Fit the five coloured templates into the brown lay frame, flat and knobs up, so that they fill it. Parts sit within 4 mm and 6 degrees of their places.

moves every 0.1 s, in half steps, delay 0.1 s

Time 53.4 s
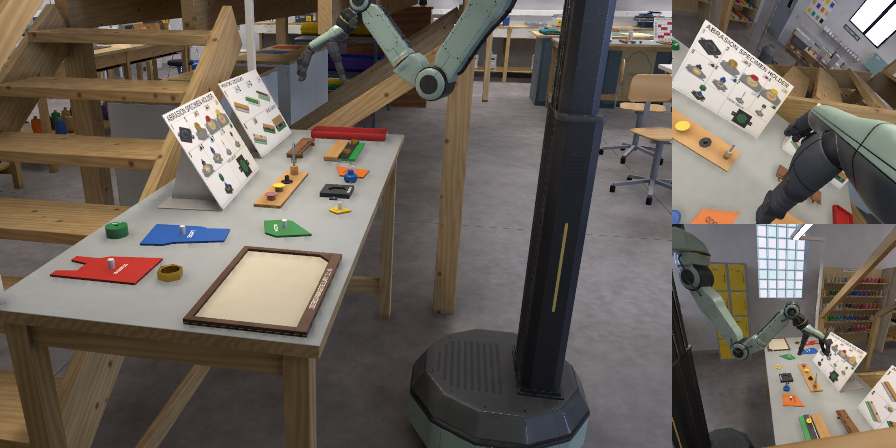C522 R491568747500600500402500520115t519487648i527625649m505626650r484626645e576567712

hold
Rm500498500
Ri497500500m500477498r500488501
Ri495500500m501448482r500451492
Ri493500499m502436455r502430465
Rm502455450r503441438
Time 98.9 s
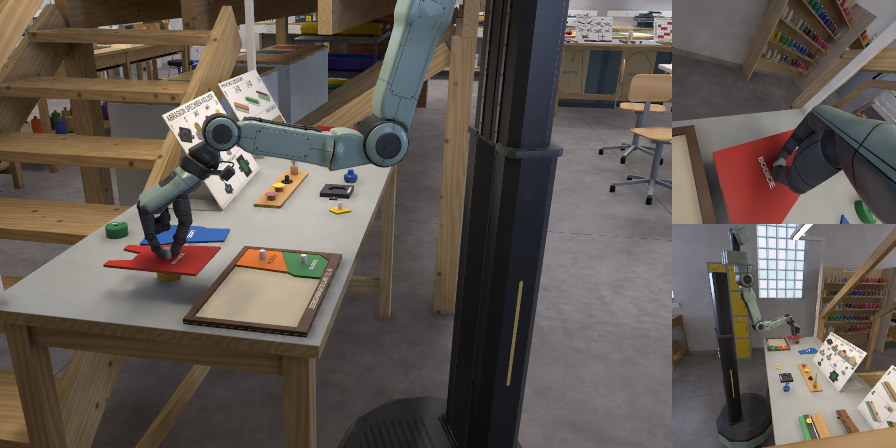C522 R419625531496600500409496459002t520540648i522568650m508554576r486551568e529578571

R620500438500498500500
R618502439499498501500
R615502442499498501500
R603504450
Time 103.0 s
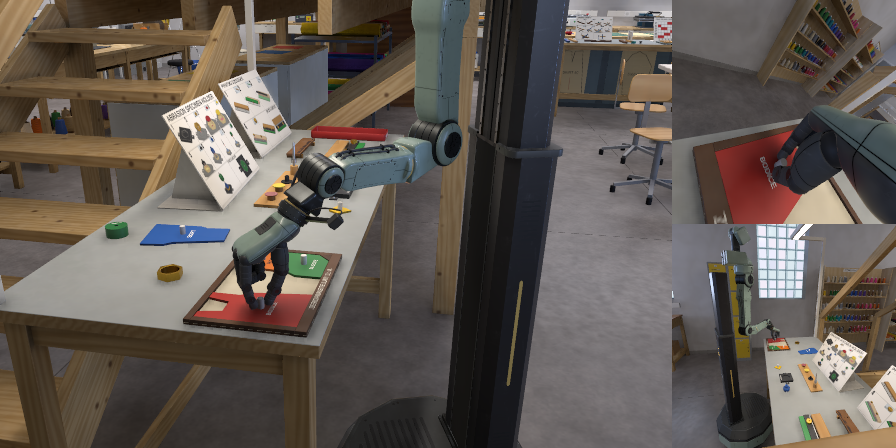C522 R466639506495600498410494457003t518539648i522570651m508554576r487551568e557580583

R500498500t500495500i499505500m500500501r500500501
R500496500t501490500i499510500m500501504r500498505
R500492500t501488500i498513500m500498508r500499506
R500486500t501490501i499511500m500496507r500499506
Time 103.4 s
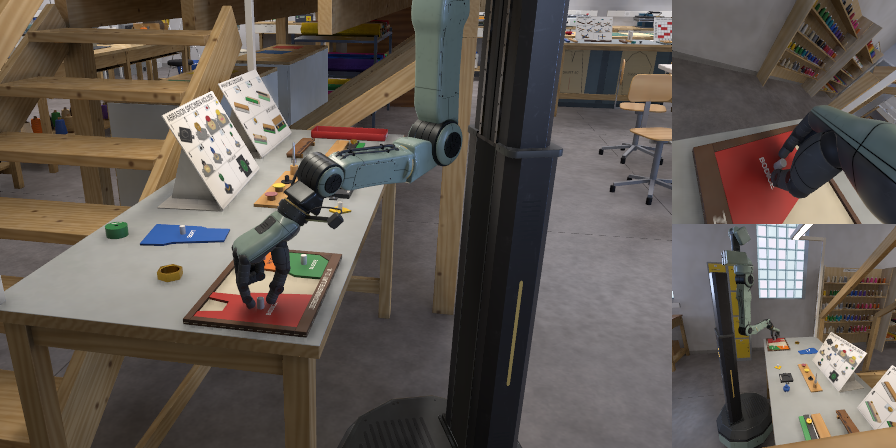C522 R466638506495600498410494457015t519532648i521577650m508555579r487550571e557580583

R499466504500502500500t500495501i499506500m500499507r500499506
R493448510501504499500t500499500m500500506r500499505
R483444526501508499500m500501504r500499504
R471452544500514500500
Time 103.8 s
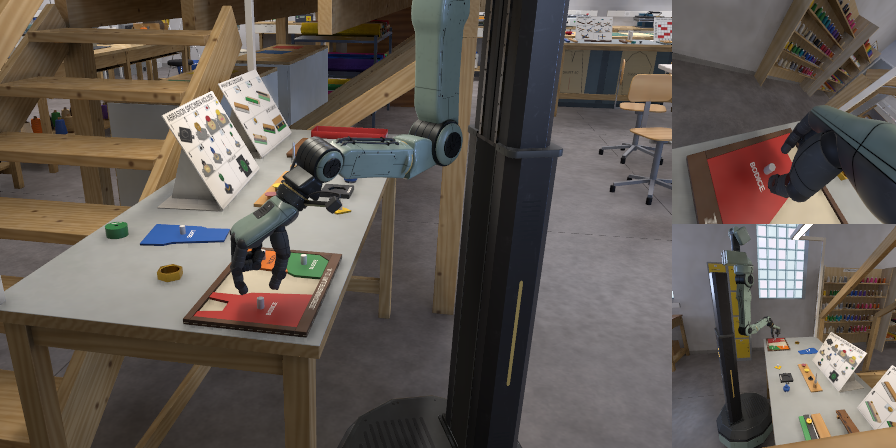C522 R465630507495600498409495459024t519525649i520586650m508552588r487549578e557580583

R457470570499520499500m500500501
R443488590500526497500
R436496600501530499500
R435500604501532499500
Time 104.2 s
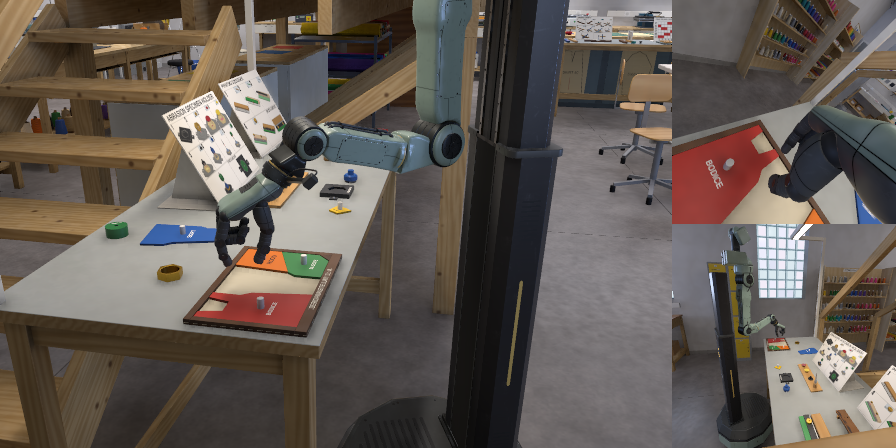C522 R455624524496600498403496475024t519526648i520586650m508552589r487548579e558580582

R433502605501532499500
R433500605501532499500
R433500605501532499500
R432502607504532499500
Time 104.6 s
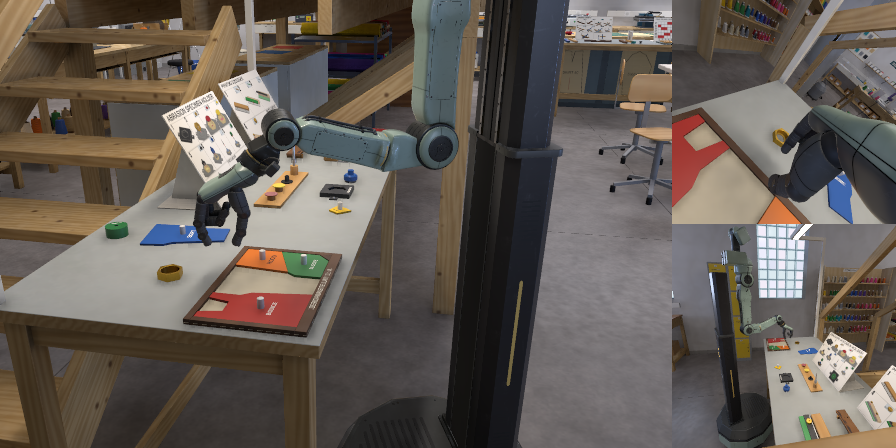C522 R440624547498600498400498498024t519526648i520586650m508552589r487548579e554581578

R432500607504530499500
R432500607503532500500
R433500605503532500500
R433500605503532500500
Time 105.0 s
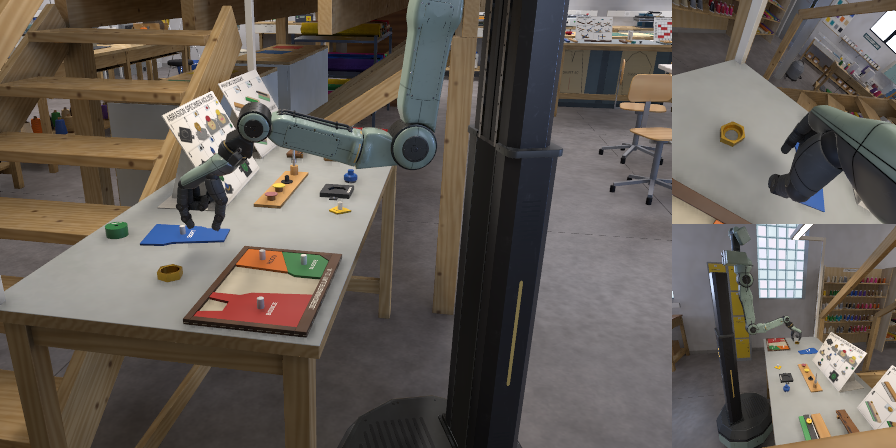C522 R425624571499600499402499522024t519526648i520586650m508552589r487548579e543580576

R433500605503532500500
R436500600503530500500
R443502587503526500500
R455506568503520500500
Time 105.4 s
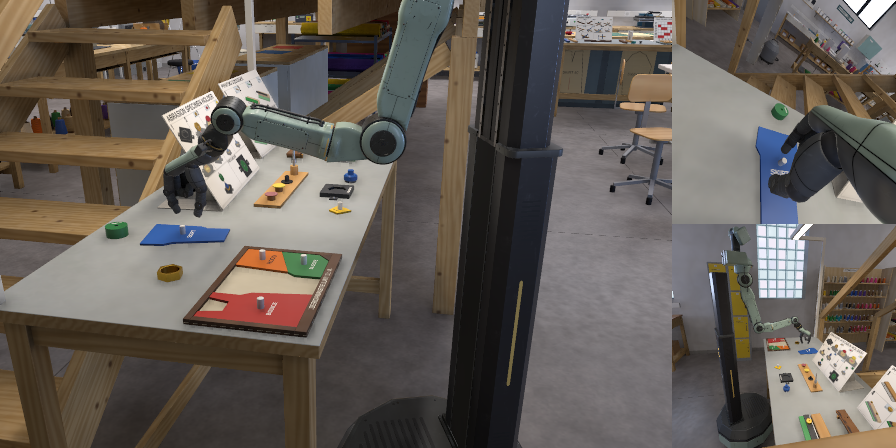C522 R411624593500600499410500543024t519526648i520586650m508552589r487548579e528578579

R472522546503514500500
R485536524503508500500
R494534509
R499522501
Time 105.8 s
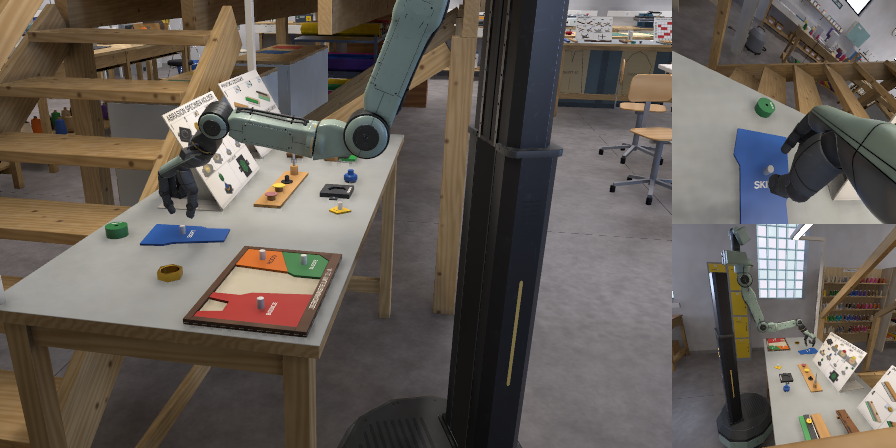C522 R406629602501600500414501551024t519526648i520586650m508552589r487548579e519576581

R500512497
R500504497
hold
R500500500
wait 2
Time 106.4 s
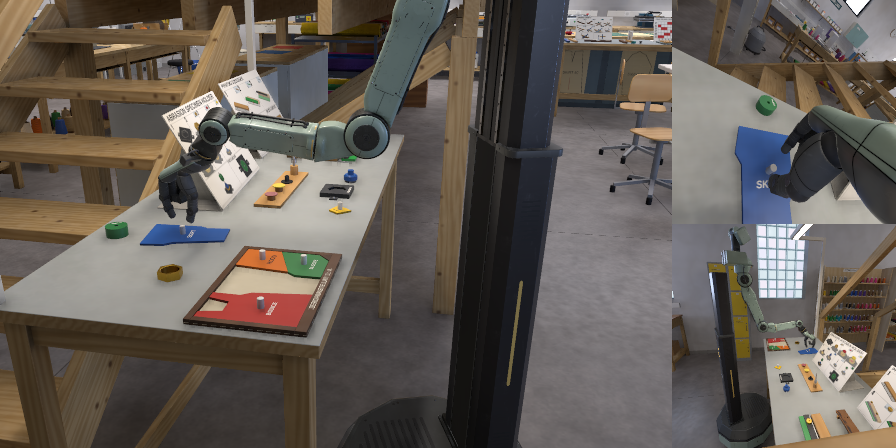C522 R406632602500600500414500551024t519526648i520586650m508552589r487548579e520576581

R501512501500502500500t500503500i500496500
R501524501t500506500i501493500
R501532499t500509500i501490500
R500532500499500501500t500510500i501489500
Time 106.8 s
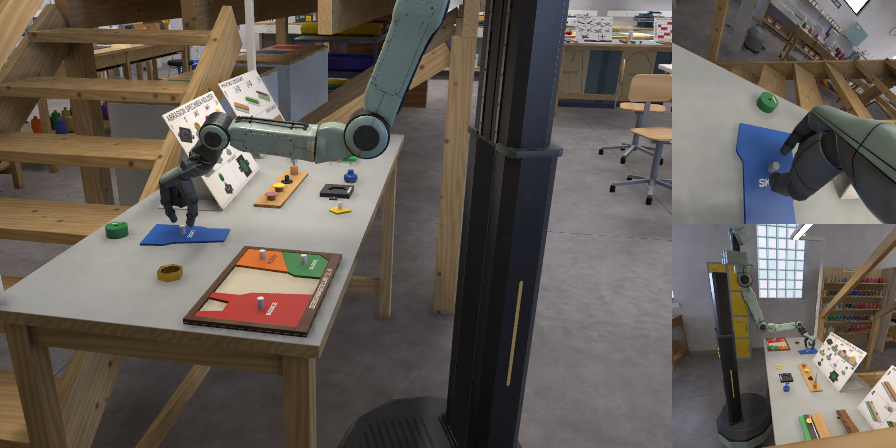C522 R406635602500600500415500552020t519529648i520583650m508552589r487548579e520576581

R500524500t500510500i501489500
R501514501t500510500i501495500
Rt500499500
Rt501501499i501495498m500500499r500500499
